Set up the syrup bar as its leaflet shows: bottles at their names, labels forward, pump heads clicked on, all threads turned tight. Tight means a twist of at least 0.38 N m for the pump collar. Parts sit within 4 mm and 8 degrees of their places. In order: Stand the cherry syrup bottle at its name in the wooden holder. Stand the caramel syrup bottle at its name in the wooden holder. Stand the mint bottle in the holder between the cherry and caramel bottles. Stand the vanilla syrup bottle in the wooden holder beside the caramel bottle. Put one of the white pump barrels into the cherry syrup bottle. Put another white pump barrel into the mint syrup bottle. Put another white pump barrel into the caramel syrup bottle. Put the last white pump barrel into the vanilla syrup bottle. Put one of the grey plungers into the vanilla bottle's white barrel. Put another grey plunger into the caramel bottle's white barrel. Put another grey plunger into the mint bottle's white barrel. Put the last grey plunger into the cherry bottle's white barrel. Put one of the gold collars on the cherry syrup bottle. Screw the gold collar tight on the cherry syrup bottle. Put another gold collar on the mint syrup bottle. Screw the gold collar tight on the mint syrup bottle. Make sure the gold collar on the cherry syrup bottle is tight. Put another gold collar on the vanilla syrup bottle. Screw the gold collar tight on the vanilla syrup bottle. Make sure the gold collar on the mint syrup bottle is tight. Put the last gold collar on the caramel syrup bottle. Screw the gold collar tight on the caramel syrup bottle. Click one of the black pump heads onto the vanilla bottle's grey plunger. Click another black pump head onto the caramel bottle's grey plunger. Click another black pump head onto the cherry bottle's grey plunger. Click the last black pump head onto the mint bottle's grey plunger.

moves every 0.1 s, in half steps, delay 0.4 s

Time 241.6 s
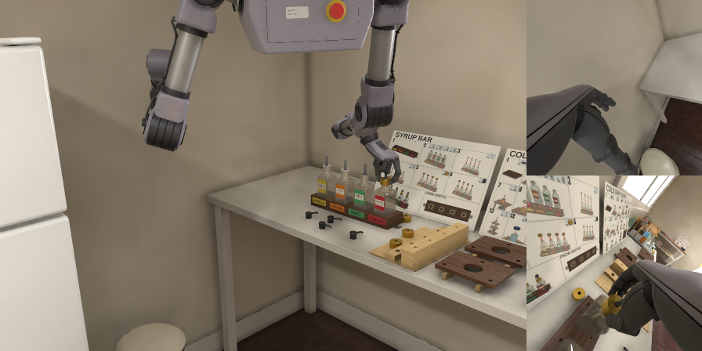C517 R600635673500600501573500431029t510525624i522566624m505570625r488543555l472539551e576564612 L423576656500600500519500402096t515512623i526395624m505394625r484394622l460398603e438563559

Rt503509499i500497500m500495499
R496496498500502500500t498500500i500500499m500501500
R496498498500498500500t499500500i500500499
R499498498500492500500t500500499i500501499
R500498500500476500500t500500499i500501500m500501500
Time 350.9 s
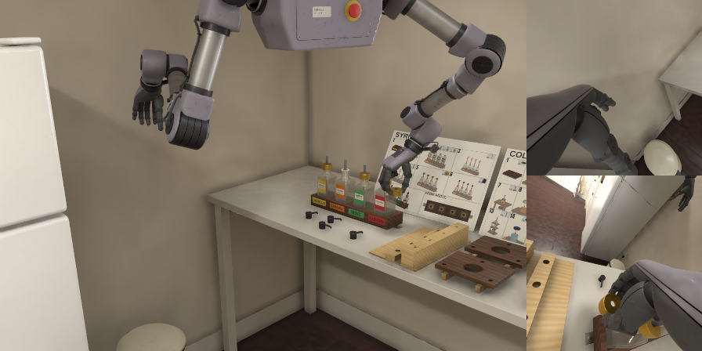C517 R601633655500600500403500477029t514523624i522568626m505567625r488542556l472539551e653526616 L412576650500600500544500410096t515512623i526395624m505394625r484394622l460398603e452563561

R445472586498466501500
R442482591500466500500
R440486592500466500500
R442488591500468500500
R443490588499470498500
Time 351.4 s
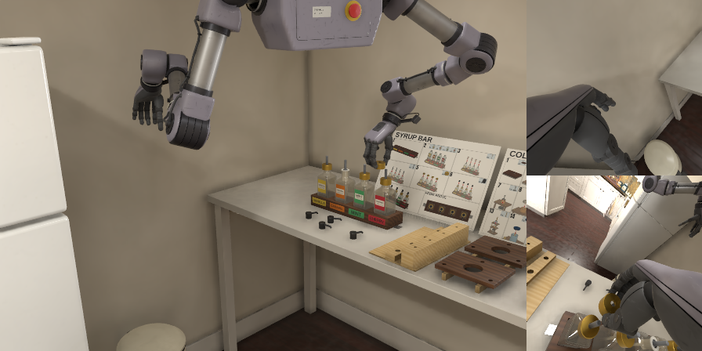C517 R590618673500600500415500447030t515523624i522568626m505567625r488543555l472540551e645537629 L412576650500600500544500410096t515512623i526395624m505394625r484394622l460398603e452563561

R447490579499474498500
R454494569499478498500
R470508547501486498500
R484520524502492499500
R494518506500496500500
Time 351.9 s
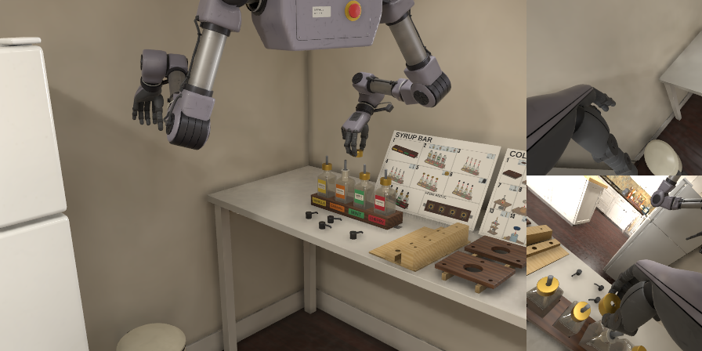C517 R575614697499600500434499425030t515523624i522568626m505567625r488543555l472540551e614558645 L412576650500600500544500410096t515512623i526395624m505394625r484394622l460398603e452563561

Rt503526492i499485496m500490497l500501500
Rt503521495i499487497m500493498r500501500
hold
R500504500m500492497
R500516500t502521494
